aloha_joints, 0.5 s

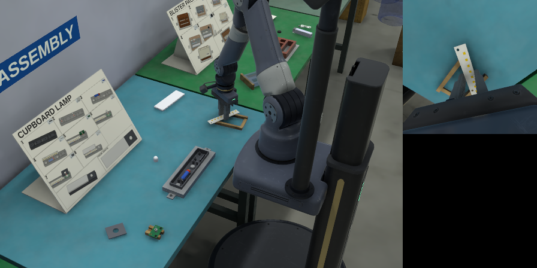R joints 32 41 113 0 25 -92, 347 -176 23, 1 0 -100, 87 -49 1, 23. Torso joints 513. Base. Camera -289 1272 1204, 35 -69 -63, -89 -45 0
[0.551, 0.714, 1.980, -0.001, 0.439, -1.604, 0.21, 0.513, 0.000, 0.000, 0.000]

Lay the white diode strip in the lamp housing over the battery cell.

[0.444, 0.522, 2.040, 0.003, 0.578, -1.135, 0.18, 0.513, 0.000, 0.000, 0.000]
